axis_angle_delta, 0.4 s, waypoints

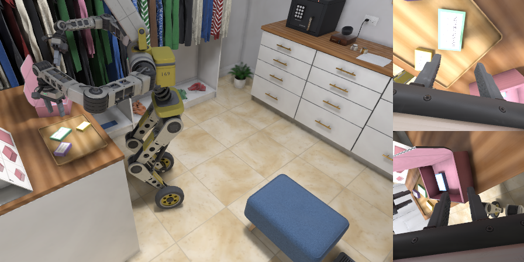R 500 -201 1008, 22 63 -75, -2 -76 -65, 30. L 464 229 960, 3 1 -100, 79 -61 1, 58. Base. Camera 140 1350 1676, -23 -74 -63, -96 26 4

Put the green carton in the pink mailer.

right position: 0.0 0.0 0.0
left position: -0.5 2.5 0.0; rotation: -0.10 0.27 0.96 7.0
